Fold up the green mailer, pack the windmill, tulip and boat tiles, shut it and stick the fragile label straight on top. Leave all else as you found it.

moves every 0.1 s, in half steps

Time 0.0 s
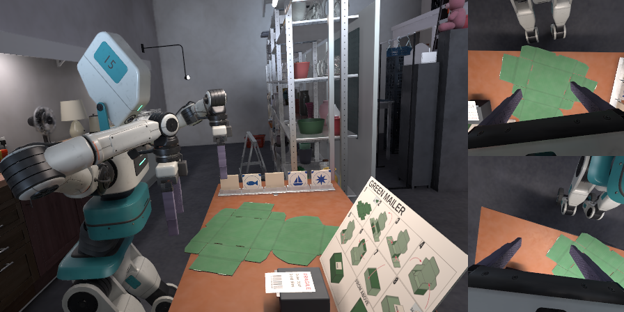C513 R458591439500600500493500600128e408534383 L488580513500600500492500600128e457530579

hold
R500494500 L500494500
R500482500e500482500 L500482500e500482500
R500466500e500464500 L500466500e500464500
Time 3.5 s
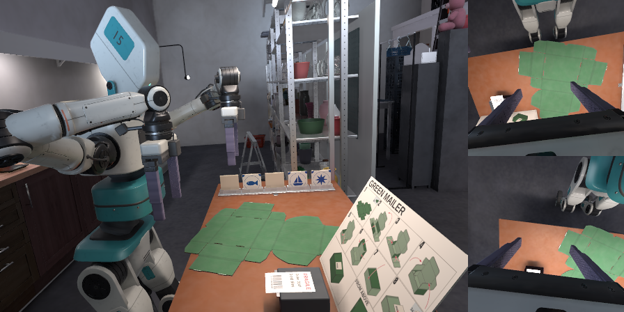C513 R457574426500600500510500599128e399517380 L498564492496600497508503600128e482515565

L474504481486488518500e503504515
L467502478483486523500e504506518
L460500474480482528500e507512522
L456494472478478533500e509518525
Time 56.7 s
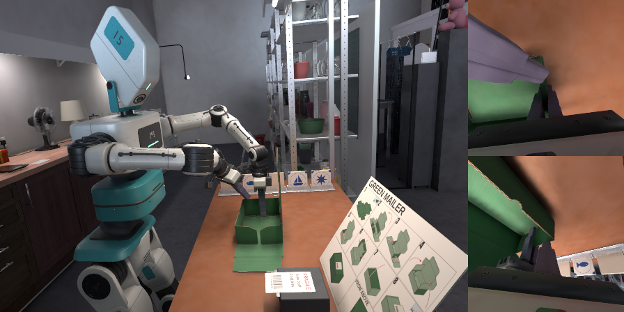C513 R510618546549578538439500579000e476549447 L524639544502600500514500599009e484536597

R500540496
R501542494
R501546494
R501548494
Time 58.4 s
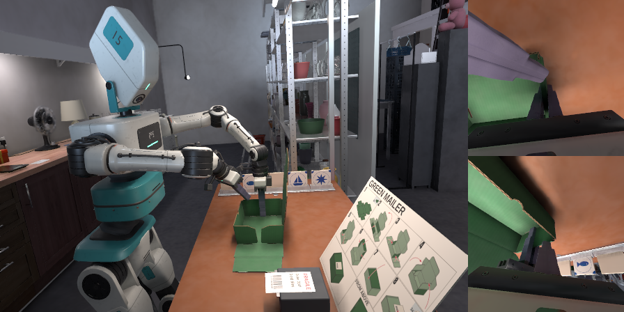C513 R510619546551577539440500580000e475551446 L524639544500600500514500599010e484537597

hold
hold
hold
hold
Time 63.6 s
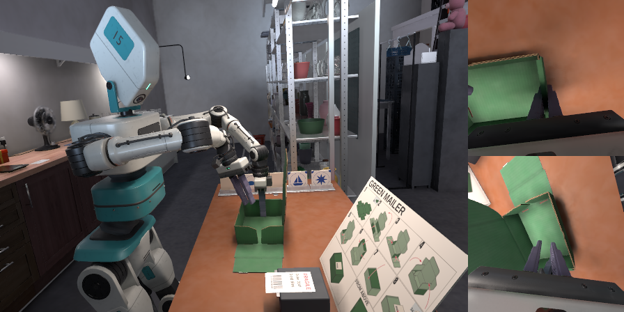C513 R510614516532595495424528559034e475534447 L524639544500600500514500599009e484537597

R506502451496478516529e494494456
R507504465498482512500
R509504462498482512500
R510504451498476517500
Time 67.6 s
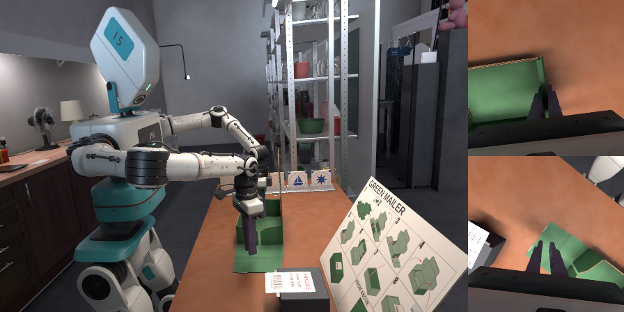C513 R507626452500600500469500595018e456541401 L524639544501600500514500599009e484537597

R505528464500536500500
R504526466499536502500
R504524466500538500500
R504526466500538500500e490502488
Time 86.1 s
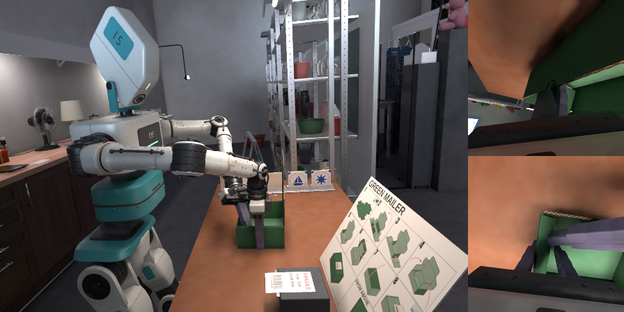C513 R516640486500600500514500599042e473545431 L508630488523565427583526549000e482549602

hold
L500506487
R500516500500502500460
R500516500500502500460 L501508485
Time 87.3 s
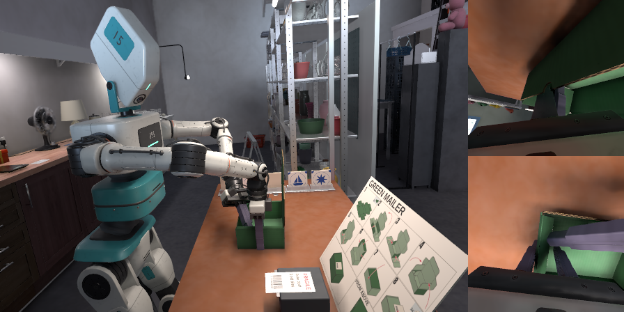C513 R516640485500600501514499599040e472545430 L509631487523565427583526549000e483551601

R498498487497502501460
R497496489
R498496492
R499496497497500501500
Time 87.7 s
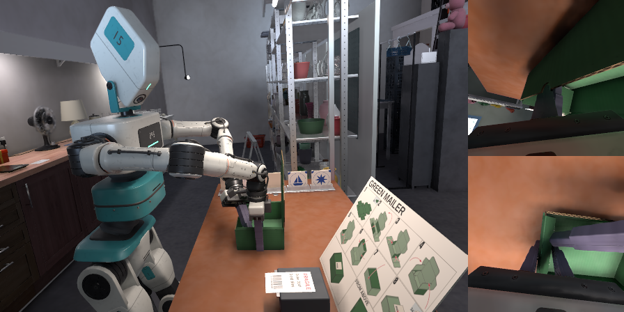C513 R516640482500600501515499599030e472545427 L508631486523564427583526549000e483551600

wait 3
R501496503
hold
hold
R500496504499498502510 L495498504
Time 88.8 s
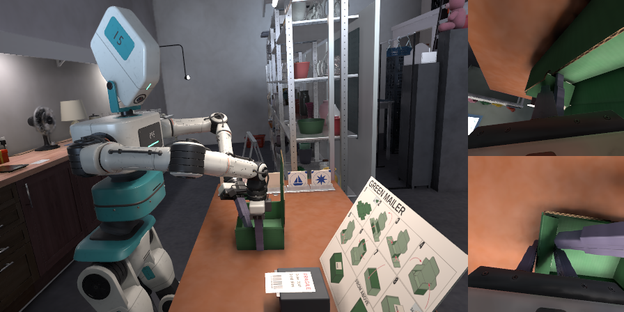C513 R516639483499600501512499599039e472545428 L507625488522564427584526548000e482544603

L480452474520488492500
R500502500500500500496 L479464464524486490500
L479476466524486490500
L488498480514492494500
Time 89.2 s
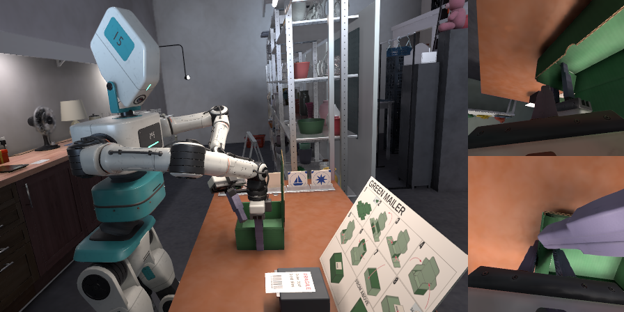C513 R516639483499600500513500599035e472545428 L503614482534573441579512560000e486535591

L498518492505496498500
L502528501
L500526504
L500520504
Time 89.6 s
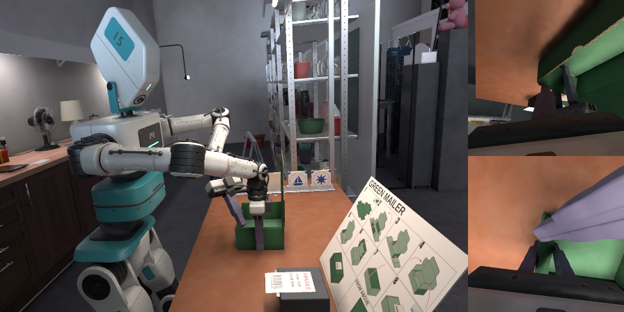C513 R516639483499600500513500599034e472545428 L502618481535574443579510561000e486539588

R500498500501500498490 L502522505
R500490500 L502522505
R499480502 L502520505504500502500
R499480502 L502514505
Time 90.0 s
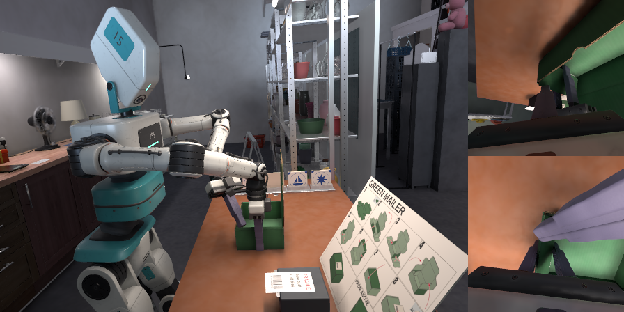C513 R516639483501600500513500599034e472545427 L502618481535573441579511560000e486540589

L505506507
L505498507
R500486500500500504490 L505492507e499484497
R499490497 L504496505e500486496
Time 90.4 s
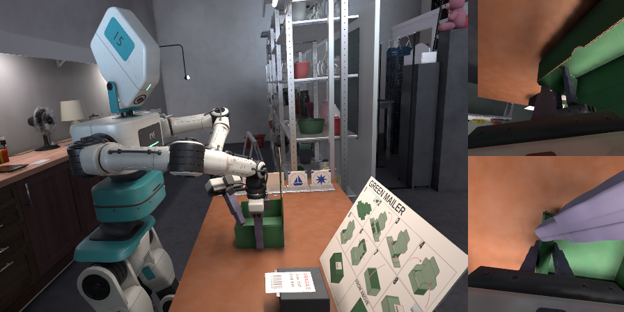C513 R516638483501600500513500599032e472544428 L502617482534574442579511561000e486537590

R499494493
R498496490
R498496490
R500496491502498501490
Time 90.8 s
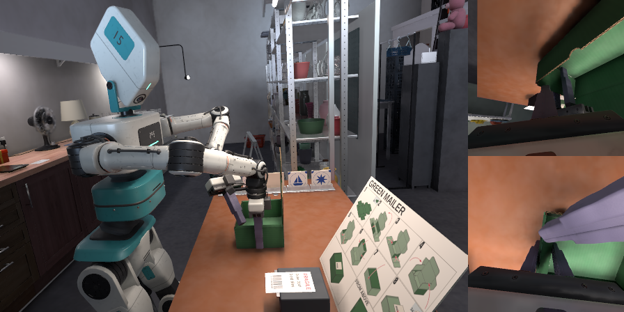C513 R515637482500600499513501599030e471543427 L502617482535574443579510561000e486537589

R500498496
R499500497
hold
hold
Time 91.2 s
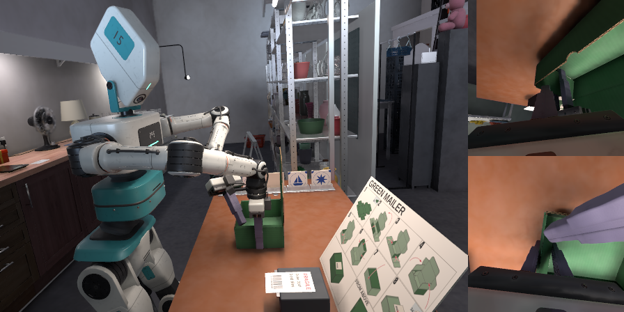C513 R515637481500600500512500599028e471543426 L502617482535574443579510561000e486537589

hold
R502498501500500500490
hold
hold
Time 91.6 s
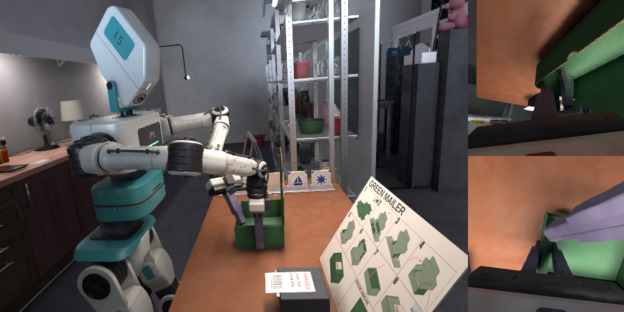C513 R516637481499600500512500599027e471543426 L502617482535574443579510561000e486537589

hold
hold
hold
R500500500501500498490
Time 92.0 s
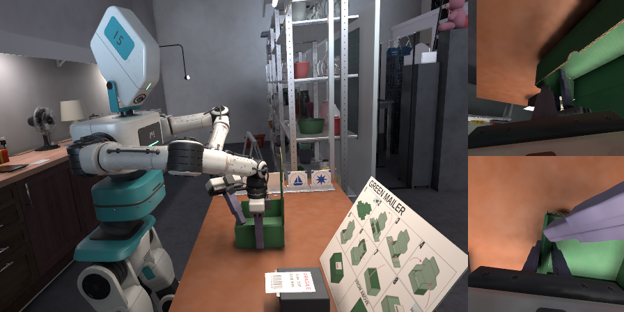C513 R516637481499600500512500599026e471543426 L502617482535574443579510561000e486537589

hold
hold
hold
hold
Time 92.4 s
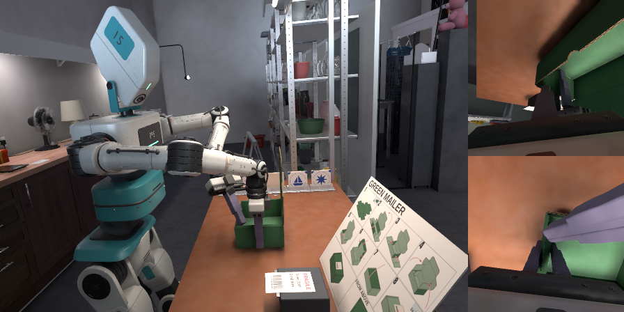C513 R515637481500600500512500599024e471543426 L502617482535574443579510561000e486537589

R500500500502500501490
hold
hold
hold
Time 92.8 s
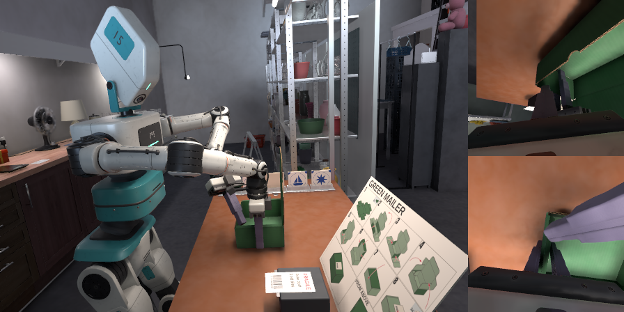C513 R515637481500600500512500599022e471543426 L502617482535574443579510561000e486537589

R499498502500500500490
hold
hold
hold
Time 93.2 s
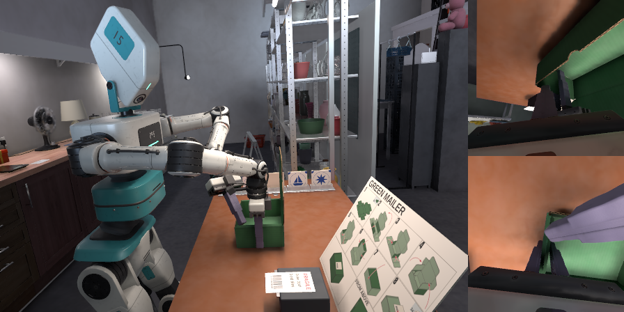C513 R515637481500600500512500599019e471543426 L502617482535575443579510561000e486537589

R500500500500502500490
hold
R499500502500502500491
R499500502500500500492
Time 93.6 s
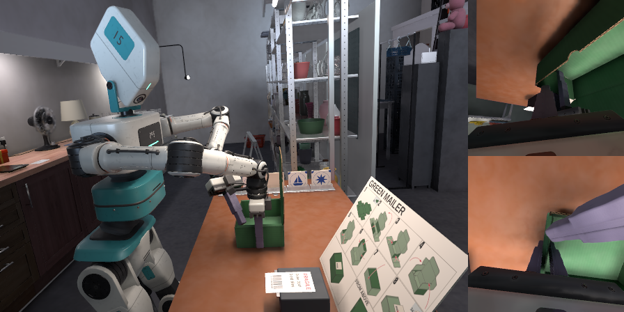C513 R515637480499600500512500599016e471543426 L502617482535575443579510561000e486536589

R501500503500500500492
hold
R500498504501502498500
hold
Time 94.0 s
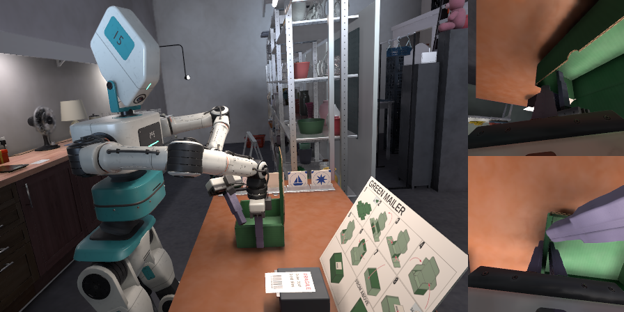C513 R515637480500600500511500599014e471543426 L502617483535575443579509561000e486536589

hold
R499500502
hold
hold
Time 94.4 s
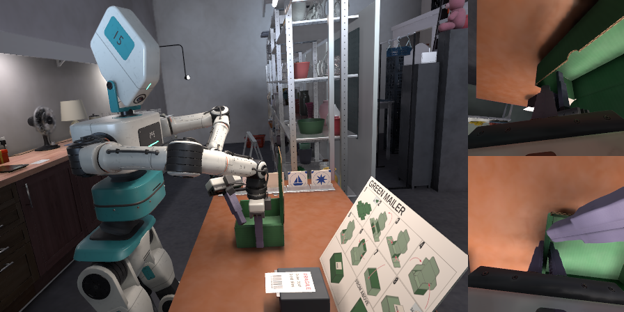C513 R515637480500600500511500599012e471543425 L502617483535575444579509561000e486536589

hold
hold
hold
R500500504500502500490
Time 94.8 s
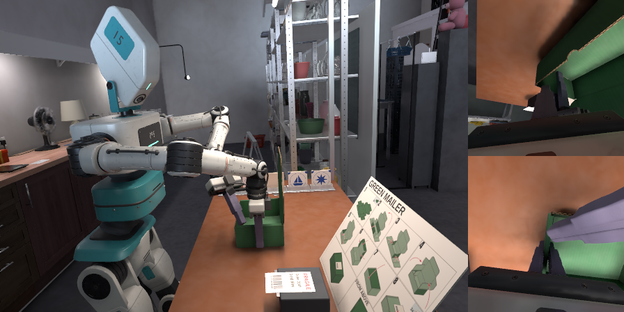C513 R515637480500600500511500599011e471543425 L502617483535575444579509561000e486536589

hold
hold
hold
hold
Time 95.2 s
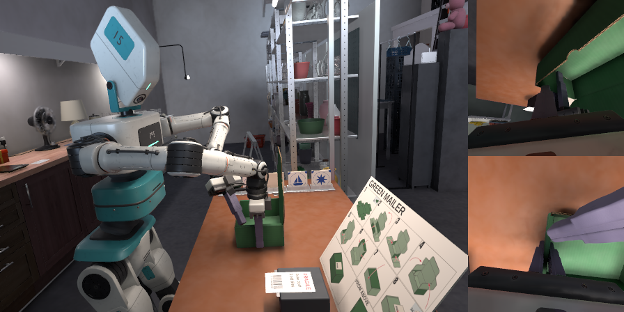C513 R515637480499600500511500599011e471543425 L502617483535575444579509561000e486536589

hold
hold
hold
hold
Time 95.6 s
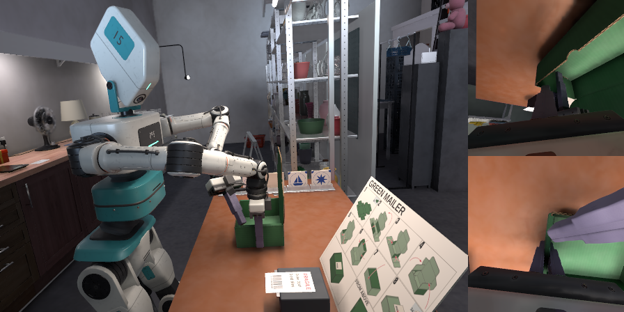C513 R515637480499600500511500599009e471543425 L502617483535575444579509561000e486536589

hold
R501504503500502500508 L501500494
R501508503500500500500 L502500492498498499500
R500512504498498499500 L500502491498494499500
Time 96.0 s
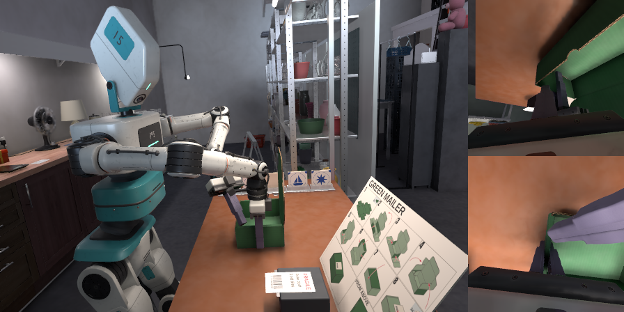C513 R516638480499600501511499599010e471544425 L503617482536575444578509562000e486537589

R498512504498496499508e502498505 L501506494
L500516496
L499524497499498502500
L498528499
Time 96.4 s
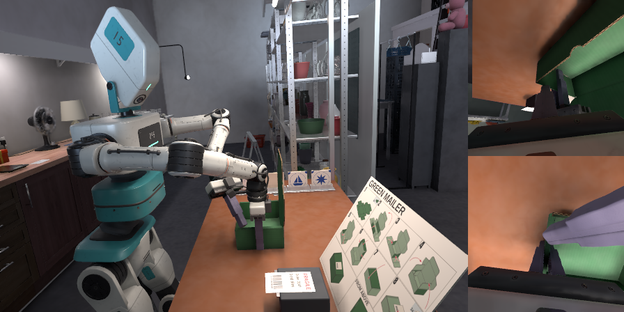C513 R515639481499600500509500600010e471544426 L503619481537574444577510563000e487540588

L498534499
hold
L497534501
hold
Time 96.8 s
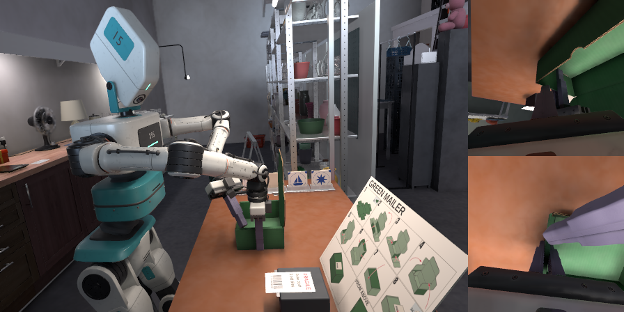C513 R515639480499600501509499600009e471544426 L503619481538573443577510564000e487541589

hold
hold
hold
R500500500 L497536501
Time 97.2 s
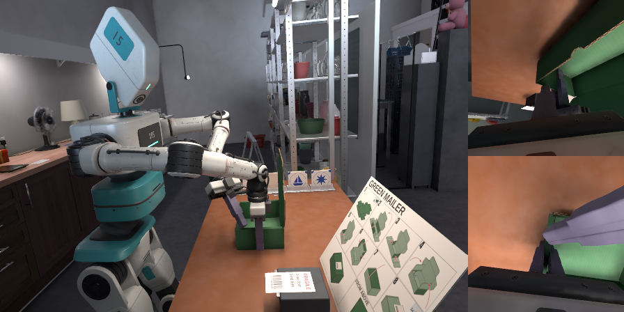C513 R515639480499600501509499600009e471544426 L503619481538573443577510564000e487541589

L500538500
R500502500 L501540498
L503542499
R499502502498500499508
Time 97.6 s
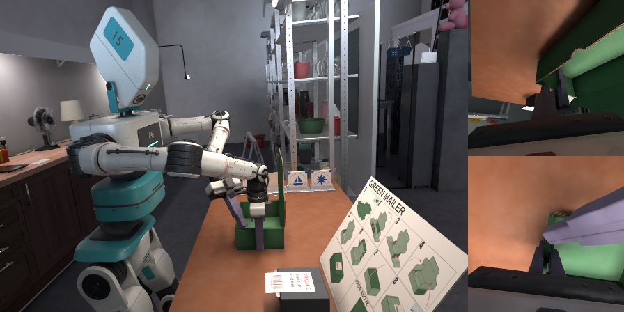C513 R515639480499600501509499600011e471545426 L503619481538572442577510563000e487542588

hold
hold
hold
hold
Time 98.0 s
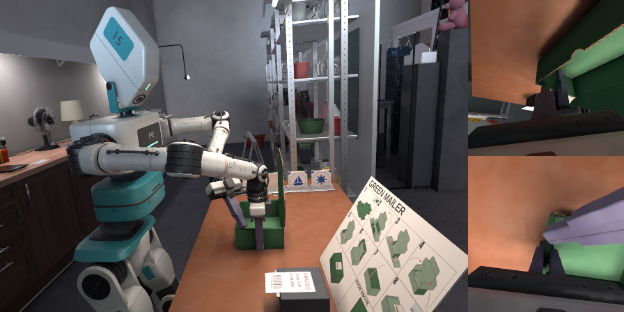C513 R515639480499600501509499600011e471545426 L503619481538572442577510563000e487542589

hold
R501500503498500499510 L502528501
R501496503498500499509 L503516504e501494489
L500498509e500476496
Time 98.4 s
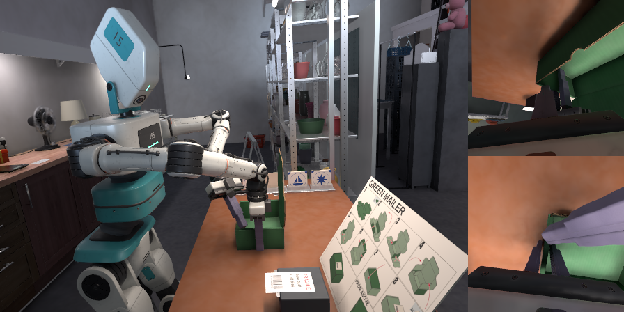C513 R515639481500600501509499600020e471544426 L503619481537574443577510564000e487541588

R501498498 L500478509
L497468505
L497472505
L501484503
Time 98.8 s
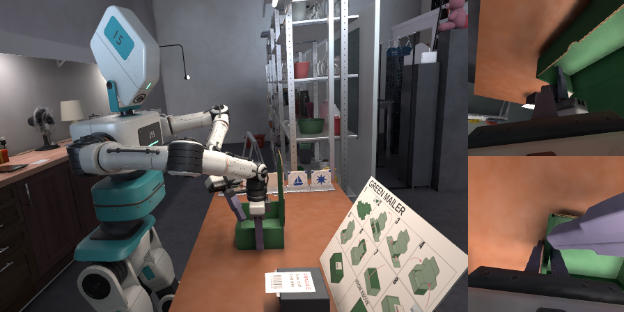C513 R515639480500600500509500600020e471544426 L503614483537574444576510564000e486535589

hold
L500500500
hold
L501500503
L502500513506496501500
R500496500 L506502528514492503500
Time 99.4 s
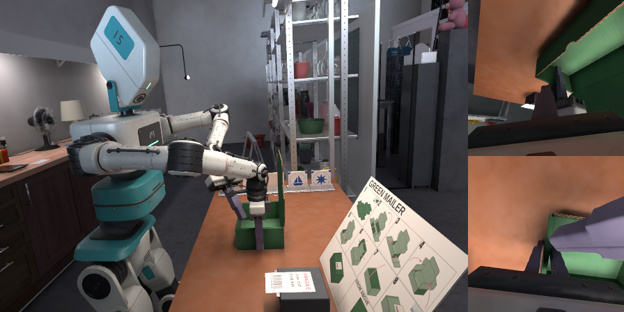C513 R515639480500600500509500600020e471543426 L503613483537575445576510564000e486534589

R500478500 L508500545522486505500
R500452500 L512500558528482508500e493450487
R500422500 L511500565529482509500e491448484
R500404500500498500500 L510498566531482510500
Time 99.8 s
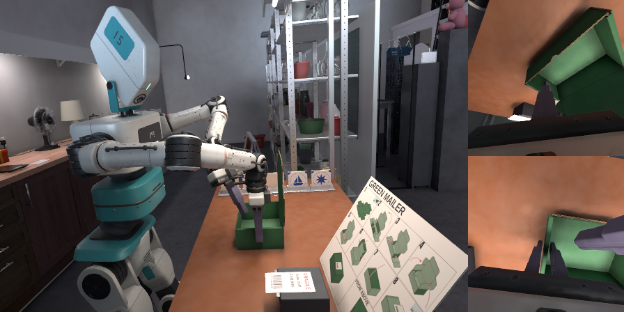C513 R515628481500600500509500600020e470538424 L505613496538586466567500574000e484524587

R498416504503488499500 L512496567531480510500
R494440506508476498500 L512496570528478511500
R494462506509470496500 L515496578525476513500
R495476509509466496500e490490481 L520492586519474515540e490484524
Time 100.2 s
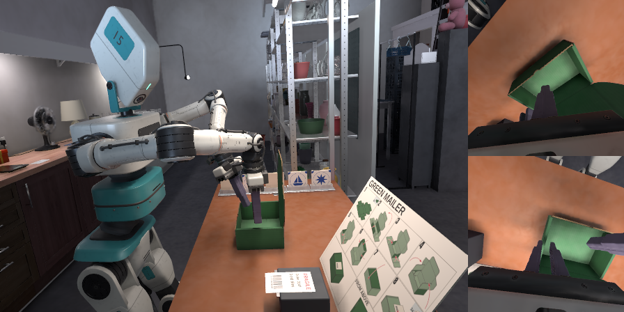C513 R515614481502600505493495600020e468532420 L508612512534594491555489583000e483518587

R494484511511464497500e490496481 L523490592511472517540e486490547
R494486511512464495500e489502478 L527488594503472520540e482500563
R493486512512466495500 L529488595499470520540e478504570
R493486512510466494500 L529486595499470520540
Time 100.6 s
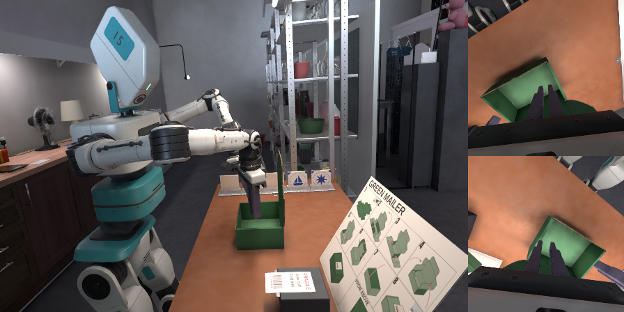C513 R513611484503599513470488595020e465532416 L513610529523597500540491591012e479518600

R494486515511466492500 L529486595498470521527
R496488516511466492500 L527488594498470521500
R497488519514466491500 L521488597497472519500
R497486523515468490500 L510488600499476515500e469506554
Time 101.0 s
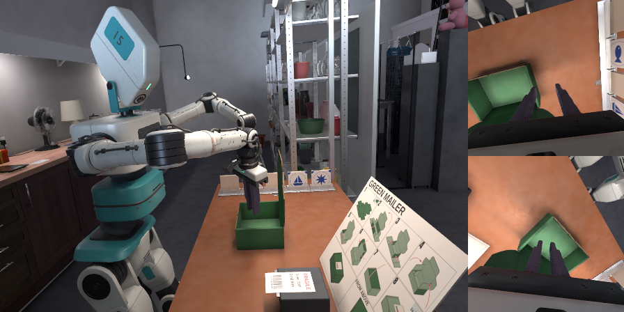C513 R512607488504597524442483580020e464534412 L519606553505600500516499599050e474521613

R501484528514470487500 L488492603500484509500e455500562
R503486533514470487540 L470494599500492504500
R504488539516470486540 L456498599
R506488540518472483540 L451500596
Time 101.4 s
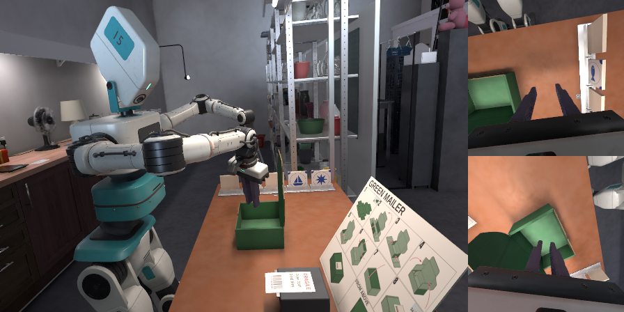C513 R513604495507593536424481562028e463537410 L513605575500600499509501600050e461523628

R507488542518474483540 L451500596
R507486542518474483540 L451500596
R507486542518472483540 L452500594
R505486541518472483527e502516501 L450500594
